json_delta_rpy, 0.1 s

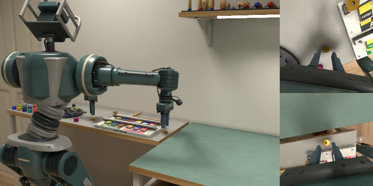R 368 -439 50, -1 0 -100, -100 9 1, 35. L 419 35 52, 0 0 -100, -75 -67 0, 35. Base. Camera -1063 -906 514, 90 38 -19, 39 -92 1

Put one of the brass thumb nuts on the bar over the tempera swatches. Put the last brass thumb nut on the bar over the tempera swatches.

{"right": {"position": {"x": 0.0, "y": -0.9, "z": -9.0}}, "left": {"position": {"x": 0.1, "y": 0.0, "z": -9.0}}}
